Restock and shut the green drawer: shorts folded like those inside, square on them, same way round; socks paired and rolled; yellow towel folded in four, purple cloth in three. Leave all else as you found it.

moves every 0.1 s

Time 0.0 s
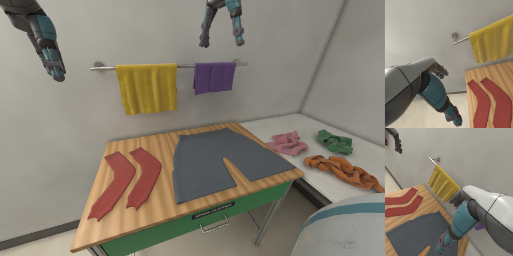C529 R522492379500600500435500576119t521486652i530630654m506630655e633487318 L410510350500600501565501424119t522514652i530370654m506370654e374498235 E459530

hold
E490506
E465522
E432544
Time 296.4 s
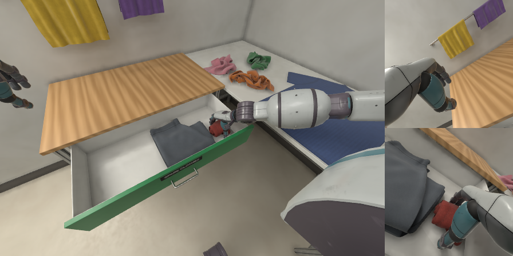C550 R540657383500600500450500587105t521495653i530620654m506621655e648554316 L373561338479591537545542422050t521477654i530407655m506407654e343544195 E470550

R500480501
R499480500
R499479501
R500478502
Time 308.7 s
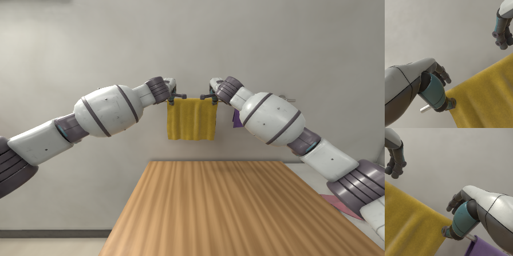C518 R531517445501562579500421562048t521524653i530593654m506593654e605560317 L473516445500562579500579438048t521475653i530407655m506406654e389543315 E500518

R500506508t500499500m500499500 L500506508t500495500i500503500m500502500
R500506507e498500501 L500506507t500501500i500501500
R500506507e498500501 L500506507
R500505507e498501501 L500506507t500503500
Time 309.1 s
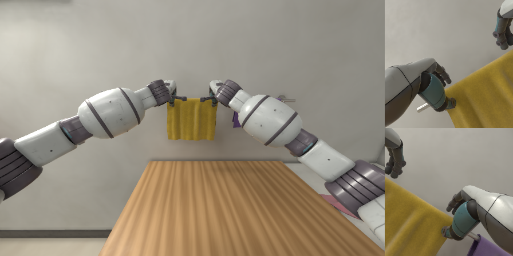C518 R531520448501562579500421562048t521524653i530592654m506592654e604560317 L473518449501562579500579438047t521476653i530408655m506408654e390545316 E500518

R499504504
hold
L500499500
hold
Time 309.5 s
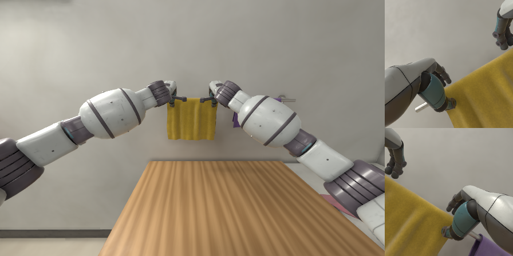C518 R531520449500562579500421562048t521524653i530592654m506592654e604560318 L473519449501562579500579438047t521476653i530408655m506408654e391545317 E500518

hold
hold
Rt500503500i500497500m500497500 Lt500496500i500503500m500503500
Rt500504500i500495500m500495500 Lt500495500i500505500m500504500
Rt500504500 Lt500495500m500504500
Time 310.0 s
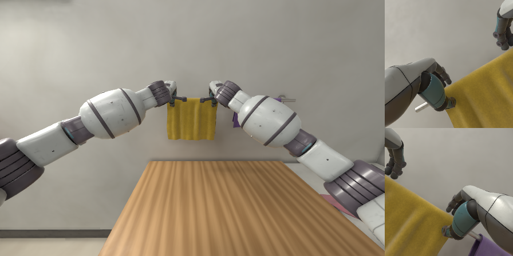C518 R531520449500562579500421562042t521526653i530588654m506589654e604560317 L473519449500562579500579438041t521472653i530412655m506411654e391545317 E500518

Rt500504500i500496500m500495500 Lt500496500i500505500m500504500
Rt500503500i500496500m500495500 Lt500496500i500505500m500504500
Rt500503500i500496500m500495500 Lt500496500i500505500m500504500
Rt500504500i500496500m500495500 Lt500496500i500505500m500504500
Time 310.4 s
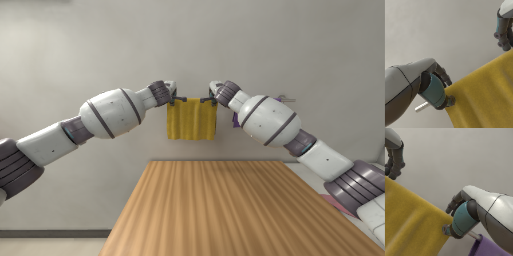C518 R531520449500562579500421562033t521530653i530584654m506583654e604560317 L473519449500562579500579438031t522468653i530417655m506416654e391545317 E500518

Ri500495500m500495500 Lt500496500i500505500m500504500
Rt500504500m500495500 Lt500496500i500505500m500504500
Rt500504500i500495500m500495500 Lt500496500i500506500m500505500
Rt500504500i500495500m500495500 Lt500495500i500507500m500505500
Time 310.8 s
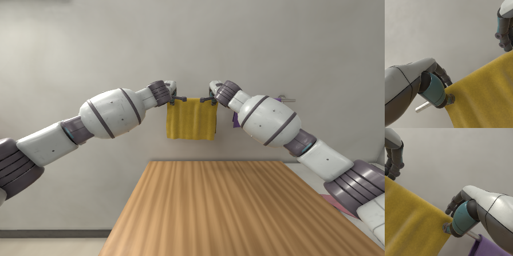C518 R531520449500561579500421561026t522533653i530580655m506580655e604560318 L473519449500562579500579438024t522464653i530420655m506419655e391545317 E500518

R500501501t500504500i500495500m500494500 Lt500495500i500505499m500505500
Rt500504500i500494499m500493499 L500502500t500495500i500503499m500506500
Rt500504500i500493499m500498499 Lt500494499m500507499
Rt500504500i500493499 Lt500493499m500502499
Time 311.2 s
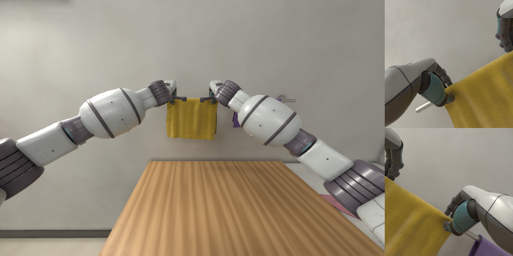C518 R531519449500561579500421561018t522538653i530577655m506577655e604560318 L473518449500561579500579439020t522461654i530421655m506421656e391545317 E500518

Rt500504500i500498500 Lt500497499i500504499m500504498
Rt500505500 Lt500494498i500506498m500505497
Rt500505500 Lt500491498i500508498m500507498
Rt500506500
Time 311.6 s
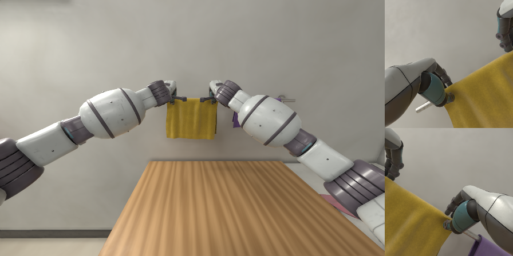C518 R531519449500561579500421561016t522540654i530577656m506577655e604560318 L473518449500561579500579439019t521461654i530421655m505421655e391545317 E500518

Rt500507500
Rt500504498i500494498m500498499
Rt500508497i499491498m500496499 Li500508498
Rt500511496i499489497m500495498
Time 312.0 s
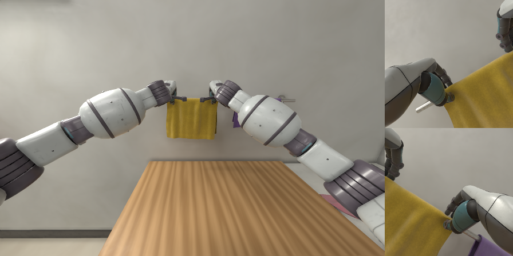C518 R531519449500561579500421561015t521541654i530577656m506577655e604560318 L473518449501561579500579439019t521460654i530422655m505421656e391545317 E500518

Rm500495499
Lt501491497
hold
hold
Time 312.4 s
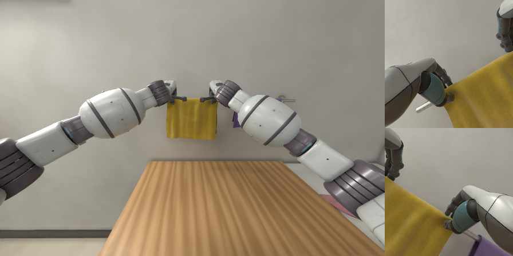C518 R531519449500561579500421561014t521541654i529576655m506576655e604560318 L473518449501561579500579439018t521460653i530422655m505421656e391545317 E500518

hold
Rt501510498
hold
hold
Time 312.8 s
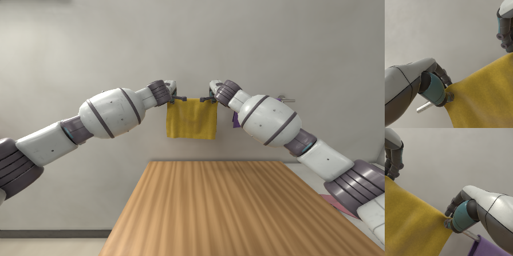C518 R530519449500561579500421561009t521544653i529573655m506575655e604560318 L473518449501561579500579439014t522458653i530424655m505423655e391545317 E500518

hold
hold
hold
hold
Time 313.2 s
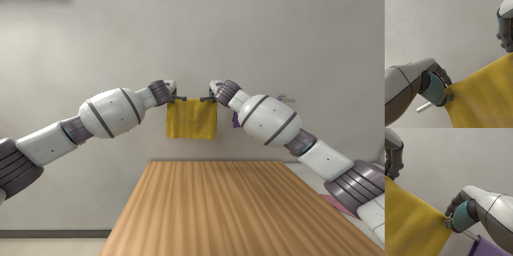C518 R531519449500561579500421561009t521544653i529573655m506575655e604560318 L473518449501561579500579439014t522458653i530424655m505423655e391545317 E500518

hold
hold
hold
hold
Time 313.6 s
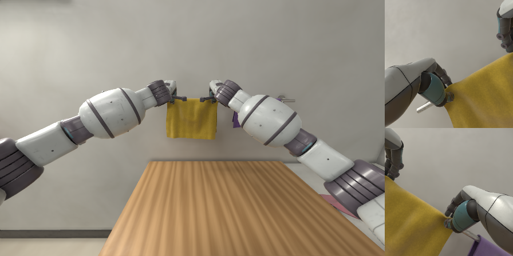C518 R531519449500561579500421561009t521544653i529573655m506575655e604560318 L473518449501561579500579439014t522458653i530424655m505423655e391545317 E500518

hold
hold
hold
hold
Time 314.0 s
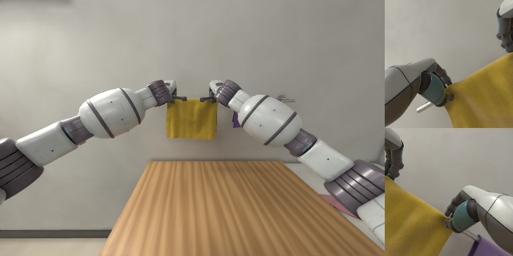C518 R531519449500561579500421561009t521544653i529573655m506575655e604560318 L473518449501561579500579439014t522458653i530424655m505423655e391545317 E500518

hold
hold
R501505504 L500505503
R501504503 L500504502
R501503503 L500503502
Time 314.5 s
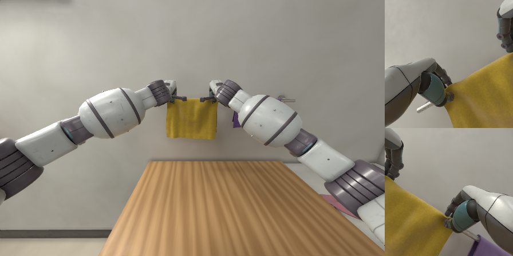C518 R531519448500561579500421561009t521545653i529573655m506575655e604560318 L473518449501561579500579439014t522458653i530424655m505423655e391545317 E500518

R500502502 L500503501
R500502501 L500502501
R500502501 L500502500
R501501501 L500502500
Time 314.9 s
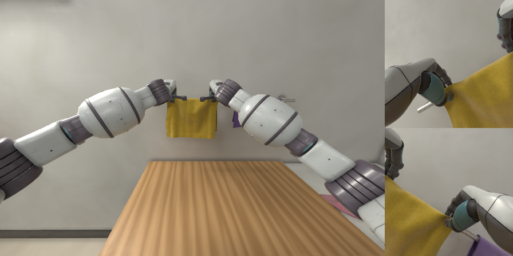C518 R531518448500561579500421561004t521548653i529571654m506574654e604560318 L473517448500561579500579439010t522456652i530426654m505425655e390545317 E500518

R501501500 L500501500
R500500499 L500501499
R500500499 L500500499
R500499498 L500500499
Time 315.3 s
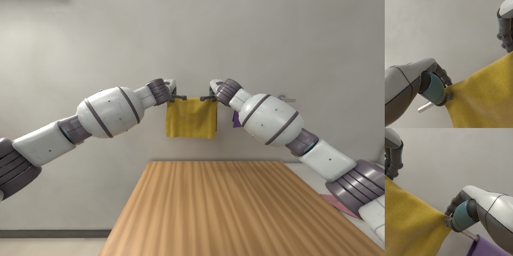C518 R531518447500561579500421561004t521548653i529571654m506573654e605560317 L473517447500562579500579438008t522455652i530427654m505425654e390545316 E500518

R500499498 L500499498
R500498498 L500499498
R500498498 L500498498
R500498497 L500498497
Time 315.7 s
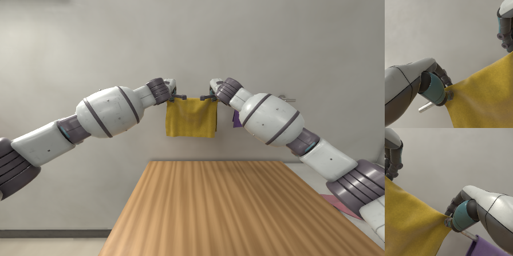C518 R531517446500562579500421562003t521548653i529571654m506573654e605560317 L473516446500562579500579438007t522454652i530427654m506426654e390544316 E500518

R500498497 L500498497
R500498497 L500498497e497495498
R500498498 L500498498e497495498
hold
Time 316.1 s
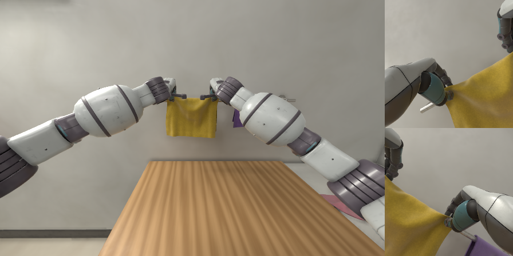C518 R531517445500562579500421562003t521548653i529571654m506573654e605559317 L473515445501562579500579438006t522454652i530428654m506427654e389543315 E500518

hold
R500500500 L500499500
hold
hold
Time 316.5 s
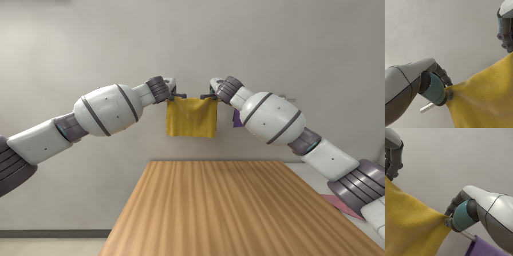C518 R531516445500562579500421562003t521548653i529571654m506573654e605559317 L473515445500562579500579438006t522454652i530428654m506427654e389543315 E500518

hold
R500499499 L500500499
hold
L500499499
hold
